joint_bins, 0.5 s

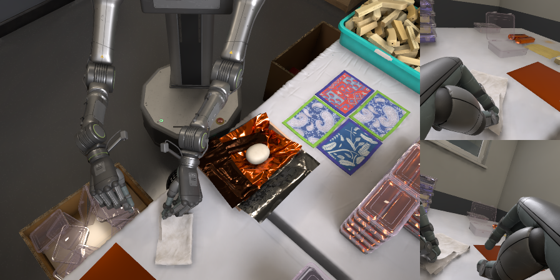R joints 42 13 68 49 -34 -14, 912 -154 828, 53 48 -70, 76 10 64, 8, tips 18 37 148, 19 74 149, 7 52 88, -12 48 78, -25 46 71. L joints 54 -8 53 -10 -44 66, 919 -48 785, 40 -57 -71, -87 -48 -11, 0, tips 16 -51 148, 21 -62 150, 8 -54 75, -12 -51 67, -26 -50 61. Torso joints 596. Camera 1337 61 1842, -55 2 -84, 1 100 2

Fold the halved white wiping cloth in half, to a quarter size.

128 128 128 128 128 128 20 128 128 128 128 128 128 128 128 128 128 128 128 128 128 128 128 128 127 135 128 123 0 128 128 128 128 128 128 128 128 128 128 128 128 128 128 128 128
